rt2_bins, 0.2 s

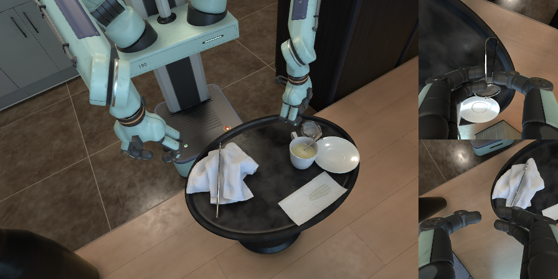R 696 -227 925, -8 3 -100, 36 93 0, 25, tips 0 -25 159, 15 23 160, -15 23 160. L 623 265 736, 4 8 -100, -45 89 5, 11, tips 0 19 158, 15 -15 160, -15 -13 159. Camera 1149 -163 1486, -61 11 -78, 37 92 -16

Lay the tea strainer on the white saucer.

0 128 128 128 128 128 128 214 128 128 128 128 128 128 128 128 128 140 140 128 126 126 85 244 128 127 128 128 129 128 128 128 128
